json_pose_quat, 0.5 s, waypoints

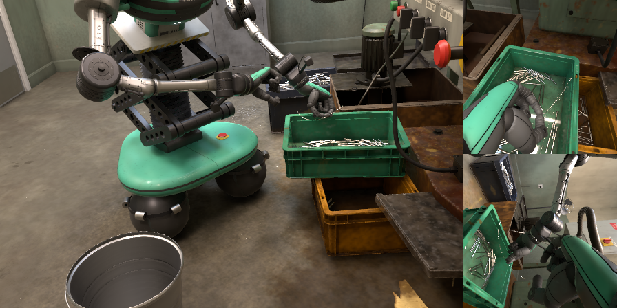R 392 153 485, 44 68 -59, -64 70 33, 13, tips 18 27 106, 17 66 108, 6 43 74, -10 40 66, -21 39 59. L 422 316 359, 47 -32 -82, -26 -94 21, 0, tips 17 -39 106, 19 -51 107, 7 -45 65, -10 -42 57, -22 -41 52. Camera 1310 -720 952, -72 52 -46, 62 77 -10
{"right": {"position": [0.392, 0.153, 0.485], "rotation": [0.342, -0.254, 0.856, 0.293], "gripper": 0.013, "thumb": [0.018, 0.027, 0.106], "index": [0.017, 0.066, 0.108], "middle": [0.006, 0.043, 0.074], "ring": [-0.010, 0.040, 0.066], "little": [-0.021, 0.039, 0.059]}, "left": {"position": [0.422, 0.316, 0.359], "rotation": [0.141, 0.949, -0.100, 0.264], "gripper": 0.000, "thumb": [0.017, -0.039, 0.106], "index": [0.019, -0.051, 0.107], "middle": [0.007, -0.045, 0.065], "ring": [-0.010, -0.042, 0.057], "little": [-0.022, -0.041, 0.052]}}

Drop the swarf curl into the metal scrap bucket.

{"right": {"position": [0.411, 0.208, 0.499], "rotation": [0.381, -0.237, 0.852, 0.271], "ring": [-0.009, 0.040, 0.066], "little": [-0.021, 0.040, 0.059]}, "left": {"position": [0.422, 0.289, 0.385], "rotation": [0.176, 0.916, -0.147, 0.329], "thumb": [0.017, -0.042, 0.104], "index": [0.019, -0.049, 0.105], "middle": [0.007, -0.044, 0.065], "ring": [-0.010, -0.041, 0.058], "little": [-0.021, -0.041, 0.053]}}
